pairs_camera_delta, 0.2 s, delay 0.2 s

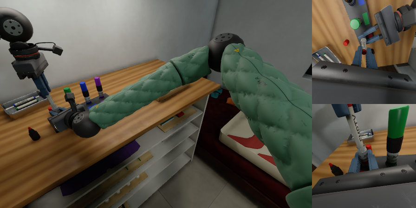R -402 31 587, -84 -18 51, 52 -50 69, 20. L -399 -48 526, -1 81 59, 27 57 -78, 12. Base. Camera 438, 0 -80 -59

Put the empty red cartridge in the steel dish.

R: position x=+0 y=+4 z=+3 rotation rx=-0.2 ry=+0.2 rz=-0.4 grip=-20 | L: position x=-32 y=-51 z=-21 rotation rx=+2.4 ry=-0.3 rz=-8.6 grip=-12 | base forward=+0 left=+0 turn_left=+0.1
